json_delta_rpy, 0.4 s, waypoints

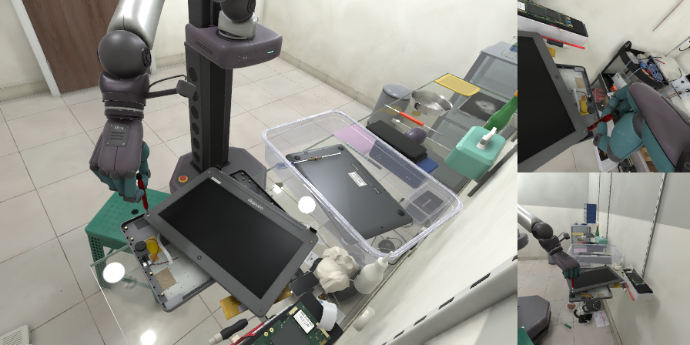R 510 -566 91, 7 2 -100, 74 -67 4, 0, tips 18 35 107, 19 55 108, 7 45 63, -11 44 56, -22 42 51. Camera 878 -664 503, -48 53 -70, 65 75 12

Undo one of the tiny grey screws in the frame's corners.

{"arm": {"position": {"x": 0.6, "y": -0.5, "z": 0.0}, "rotation": {"roll": 0.1, "pitch": -0.1, "yaw": 19.2}, "grip": 0.00, "thumb": {"thumb_x": 0.9, "thumb_y": 5.1, "thumb_z": -2.0}, "index": {"index_x": 0.3, "index_y": -4.6, "index_z": -3.2}, "middle": {"middle_x": 0.0, "middle_y": 0.1, "middle_z": 0.0}, "ring": {"ring_x": -0.2, "ring_y": 0.2, "ring_z": -0.3}, "little": {"little_x": 0.4, "little_y": 0.0, "little_z": 0.0}}}
